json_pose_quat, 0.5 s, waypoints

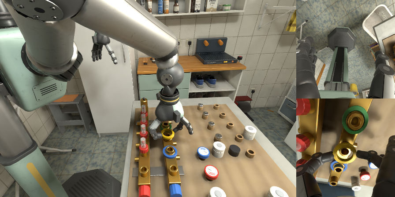R 210 -549 84, 0 0 -100, 83 -56 0, 43, tips 0 -33 129, 23 91 138, 0 28 130, -23 83 142. L 409 -47 239, 0 0 -100, 0 -100 0, 126, tips 0 76 145, 23 -74 147, 0 -74 147, -23 -74 147. Base. Camera -152 -726 482, 70 49 -52, 56 -83 -4
{"right": {"position": [0.210, -0.549, 0.084], "rotation": [0.001, -0.882, -0.471, -0.001], "gripper": 0.043, "thumb": [0.000, -0.033, 0.129], "index": [0.023, 0.091, 0.138], "middle": [0.000, 0.028, 0.130], "ring": [-0.023, 0.083, 0.142]}, "left": {"position": [0.409, -0.047, 0.239], "rotation": [0.001, -1.000, 0.000, 0.001], "gripper": 0.126, "thumb": [0.000, 0.076, 0.145], "index": [0.023, -0.074, 0.147], "middle": [0.000, -0.074, 0.147], "ring": [-0.023, -0.074, 0.147]}, "base": [0.000, 0.000, 0.000]}

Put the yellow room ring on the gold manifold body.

{"right": {"position": [0.210, -0.549, 0.072], "rotation": [0.000, -0.882, -0.471, -0.002], "gripper": 0.029, "thumb": [0.000, -0.031, 0.129], "index": [0.023, 0.091, 0.139], "middle": [0.000, 0.024, 0.130], "ring": [-0.023, 0.083, 0.143]}, "left": {"position": [0.408, -0.047, 0.239]}}
